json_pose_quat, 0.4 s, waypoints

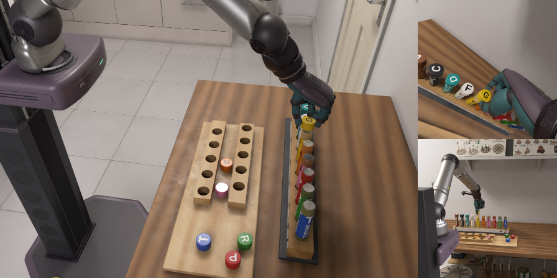R 720 -62 166, 0 0 -100, 100 -1 0, 16, tips 15 24 124, 15 67 126, 7 44 69, -10 41 61, -22 40 55. Base. Camera 613 -753 685, -14 74 -65, 98 18 -1
{"arm": {"position": [0.720, -0.062, 0.166], "rotation": [0.001, 0.711, 0.703, 0.000], "gripper": 0.016, "thumb": [0.015, 0.024, 0.124], "index": [0.015, 0.067, 0.126], "middle": [0.007, 0.044, 0.069], "ring": [-0.010, 0.041, 0.061], "little": [-0.022, 0.040, 0.055]}, "base": [0.000, 0.000, 0.000]}

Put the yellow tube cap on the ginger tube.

{"arm": {"position": [0.721, -0.064, 0.160], "rotation": [0.001, 0.711, 0.703, 0.001], "gripper": 0.001, "thumb": [0.015, 0.029, 0.123], "index": [0.016, 0.060, 0.124], "middle": [0.007, 0.044, 0.068], "little": [-0.021, 0.040, 0.055]}}
